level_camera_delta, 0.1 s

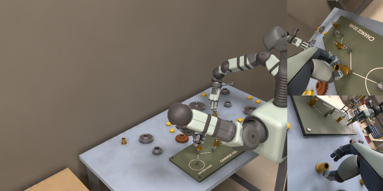R 338 1155 1719, 0 100 0, -41 0 -91, 35, tips 13 15 104, 20 63 105, 6 62 105, -8 34 56. L 197 1132 1376, 3 100 -1, -70 1 -71, 13, tips 12 -27 104, 20 -52 105, 5 -53 105, -8 -36 47. Base. Camera 1209, -3 52 85, 100 6 0

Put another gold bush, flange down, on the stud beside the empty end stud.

R500500500500500500501t500500500i500500500m500500500r500500500 L501515501500500500488t500489497i498507498m500505498r500500500 B500500500
